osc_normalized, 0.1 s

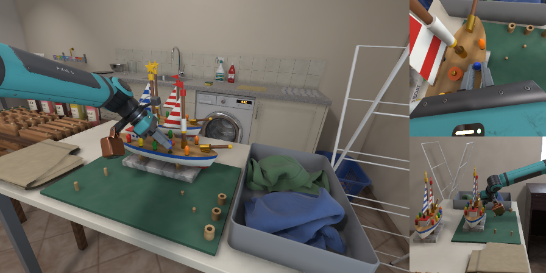R 793 -2 148, 34 -59 -73, -87 -50 0, 16. Base. Camera 276 -338 443, 86 33 -40, 38 -92 5

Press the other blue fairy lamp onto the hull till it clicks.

[-0.001, -0.001, -0.004, 0.000, 0.000, 0.000, 1.00, 0.000, 0.000, 0.000]
